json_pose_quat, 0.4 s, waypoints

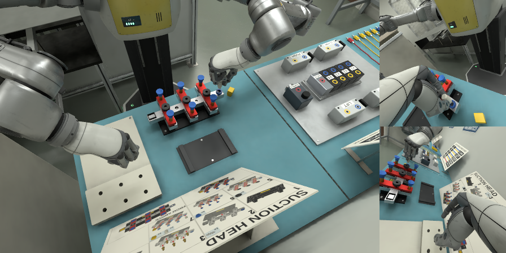R 666 -136 153, 0 0 -100, 34 94 0, 27, tips 14 21 134, 16 80 135, 7 47 80, -11 44 72. L 464 199 114, -1 0 -100, 34 94 0, 3, tips 16 -37 134, 18 -63 135, 7 -49 68, -11 -47 60. Base. Camera 911 -21 642, -50 13 -86, 25 97 0
{"right": {"position": [0.666, -0.136, 0.153], "rotation": [0.001, -0.171, -0.985, 0.000], "gripper": 0.027, "thumb": [0.014, 0.021, 0.134], "index": [0.016, 0.080, 0.135], "middle": [0.007, 0.047, 0.080], "ring": [-0.011, 0.044, 0.072]}, "left": {"position": [0.464, 0.199, 0.114], "rotation": [0.003, -0.173, -0.985, -0.001], "gripper": 0.003, "thumb": [0.016, -0.037, 0.134], "index": [0.018, -0.063, 0.135], "middle": [0.007, -0.049, 0.068], "ring": [-0.011, -0.047, 0.060]}, "base": [0.000, 0.000, 0.000]}

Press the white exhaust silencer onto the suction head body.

{"right": {"position": [0.666, -0.135, 0.153], "thumb": [0.013, 0.021, 0.134], "middle": [0.006, 0.047, 0.080]}, "left": {"position": [0.463, 0.199, 0.112], "rotation": [0.000, -0.172, -0.985, 0.001], "gripper": 0.000, "thumb": [0.018, -0.052, 0.129], "index": [0.019, -0.048, 0.130], "middle": [0.007, -0.049, 0.067]}}
